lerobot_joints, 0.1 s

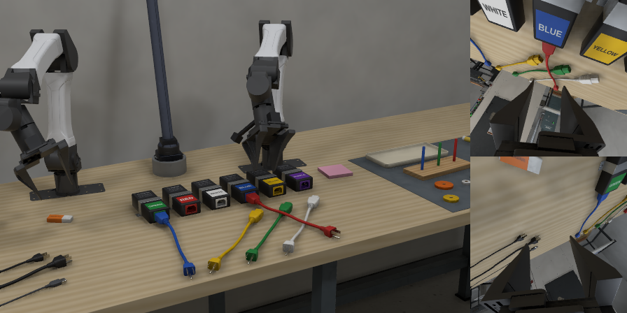R joints -24 -10 117 54 58 -25, 332 -342 122, 47 36 -80, -18 93 32, 75. L joints 28 -24 134 33 104 36, 318 179 103, 63 -7 -77, -14 97 -20, 52. Camera 1884 -395 719, -90 29 -33, 31 95 -1
{"right_j1.pos": -24.4, "right_j2.pos": -9.7, "right_j3.pos": 116.7, "right_j4.pos": 53.8, "right_j5.pos": 58.2, "right_j6.pos": -24.6, "right_grip.pos": 100, "left_j1.pos": 28.4, "left_j2.pos": -23.7, "left_j3.pos": 133.5, "left_j4.pos": 32.9, "left_j5.pos": 103.9, "left_j6.pos": 35.6, "left_grip.pos": 69}

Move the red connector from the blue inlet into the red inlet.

{"right_j1.pos": -24.4, "right_j2.pos": -9.7, "right_j3.pos": 116.7, "right_j4.pos": 53.8, "right_j5.pos": 58.2, "right_j6.pos": -24.6, "right_grip.pos": 100, "left_j1.pos": 33.4, "left_j2.pos": -15.9, "left_j3.pos": 130.2, "left_j4.pos": 32.8, "left_j5.pos": 105.9, "left_j6.pos": 37.6, "left_grip.pos": 69}
